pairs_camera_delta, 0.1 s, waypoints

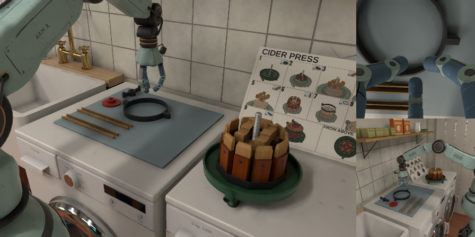R -101 -112 1088, -2 88 47, 50 41 -76, 22, tips 0 -19 147, 16 10 147, -17 10 147. Base. Camera 523, 1 -89 -46

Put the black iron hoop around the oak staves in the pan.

position x=-12 y=+4 z=+17 rotation rx=+0.2 ry=+1.5 rz=+0.5 grip=+1 thumb thumb_x=+0 thumb_y=+0 thumb_z=+0 index index_x=+0 index_y=+0 index_z=+0 middle middle_x=-1 middle_y=+0 middle_z=+0 | base forward=+0 left=+0 turn_left=+0.0
